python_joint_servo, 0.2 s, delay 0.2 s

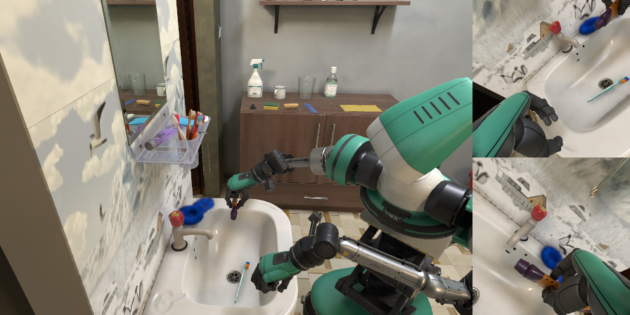R joints 47 64 -4 133 33 -115 66, 509 -387 848, 9 -15 -98, 70 -70 17, 1, tips 15 35 123, 16 57 125, 7 45 63, -10 43 56, -22 42 51. L joints 111 17 -76 78 81 -66 9, 640 -82 836, 0 -1 -100, -61 80 -1, 25, tips 15 -27 124, 23 -66 126, 6 -67 126, -10 -41 66, -21 -39 59. Torso joints 71. Camera 1052 258 1503, -57 -66 -48, -76 65 0
right.servo_j([0.813, 1.124, -0.063, 2.314, 0.583, -2.004, 1.145])
right.gripper.move(0.001)
right.move_thumb(0.015, 0.035, 0.123)
right.move_index(0.016, 0.057, 0.125)
right.move_middle(0.007, 0.045, 0.063)
right.move_ring(-0.010, 0.043, 0.056)
right.move_little(-0.022, 0.042, 0.051)
left.servo_j([1.943, 0.291, -1.321, 1.365, 1.408, -1.156, 0.154])
left.gripper.move(0.025)
left.move_thumb(0.015, -0.027, 0.124)
left.move_index(0.023, -0.066, 0.126)
left.move_middle(0.006, -0.067, 0.126)
left.move_ring(-0.010, -0.041, 0.066)
left.move_little(-0.021, -0.039, 0.059)
torso.move(0.071)

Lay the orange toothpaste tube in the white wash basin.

right.servo_j([0.702, 1.122, -0.090, 2.299, 0.531, -1.932, 1.178])
right.gripper.move(0.000)
right.move_thumb(0.016, 0.046, 0.120)
right.move_index(0.018, 0.045, 0.120)
right.move_middle(0.007, 0.044, 0.063)
right.move_ring(-0.010, 0.042, 0.056)
right.move_little(-0.021, 0.042, 0.051)
left.servo_j([1.821, 0.259, -1.217, 1.332, 1.316, -1.206, 0.111])
left.move_middle(0.006, -0.066, 0.126)
torso.move(0.092)
